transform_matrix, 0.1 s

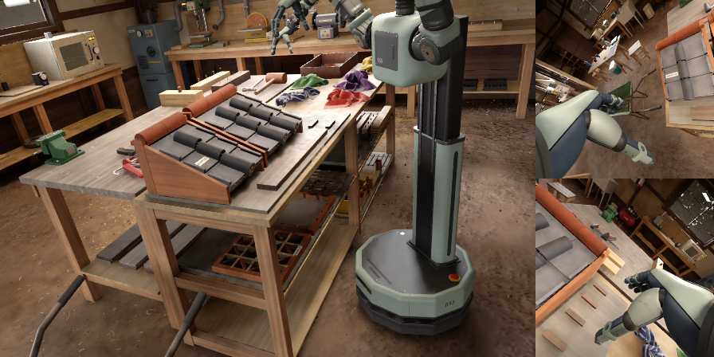R 310 -604 1169, 13 14 -98, 73 -68 0, 81, tips 12 -10 103, 18 89 104, 3 89 106, -11 90 102. L 519 118 1357, 0 0 -100, -100 0 0, 81, tips 13 10 103, 18 -89 104, 3 -89 105, -11 -90 102. Base. Camera 957 1302 1516, -22 -87 -44, -94 31 -14
right matrix: 0.670 0.730 0.135 0.310 0.717 -0.684 0.137 -0.604 0.192 0.005 -0.981 1.169; gripper: 0.081; thumb: 0.012 -0.010 0.103; index: 0.018 0.089 0.104; middle: 0.003 0.089 0.106; ring: -0.011 0.090 0.102
left matrix: 0.000 -1.000 -0.001 0.519 -1.000 0.000 0.001 0.118 -0.001 0.001 -1.000 1.357; gripper: 0.081; thumb: 0.013 0.010 0.103; index: 0.018 -0.089 0.104; middle: 0.003 -0.089 0.105; ring: -0.011 -0.090 0.102
base: 0.000 0.000 0.000

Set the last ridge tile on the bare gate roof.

done
